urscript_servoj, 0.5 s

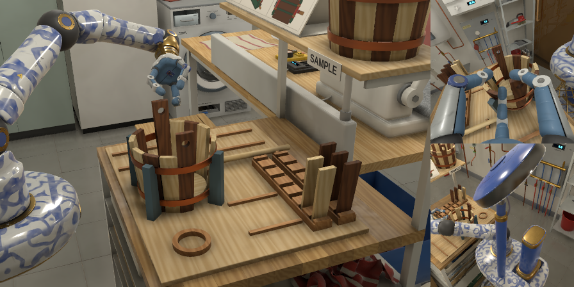R joints -55 62 -41 62 -27 112 -105, 490 116 1119, -23 -95 -22, -65 32 -69, 34, tips 0 -27 146, 21 12 147, -21 12 147. Torso joints 573. Base. Camera 171 -1031 1565, 31 84 -44, 93 -36 -2
servoj([-0.9624, 1.0810, -0.7124, 1.0774, -0.4664, 1.9634, -1.8318])
rq_move(195)
set_thumb([0.000, -0.027, 0.146])
set_index([0.021, 0.012, 0.147])
set_middle([-0.021, 0.012, 0.147])
set_torso([0.573])
set_base([0.000, 0.000, 0.0000])

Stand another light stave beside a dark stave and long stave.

servoj([-0.7215, 1.0478, -0.8863, 0.9672, -0.1055, 1.9612, -1.2518])
rq_move(193)
set_thumb([0.000, -0.025, 0.146])
set_index([0.022, 0.012, 0.147])
set_middle([-0.022, 0.013, 0.147])
set_base([0.000, 0.000, 0.0001])
